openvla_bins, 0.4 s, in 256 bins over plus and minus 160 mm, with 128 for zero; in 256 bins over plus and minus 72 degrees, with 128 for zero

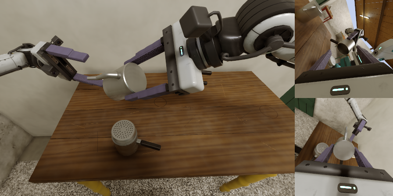R -42 -45 327, -76 20 61, -6 -97 24, 81. L -165 -79 388, 94 26 -23, -9 -47 -88, 108. Base. Camera 469, 0 -69 -73

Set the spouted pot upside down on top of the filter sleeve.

127 132 122 108 151 122 142 128 128 128 128 128 128 215 128 128 128
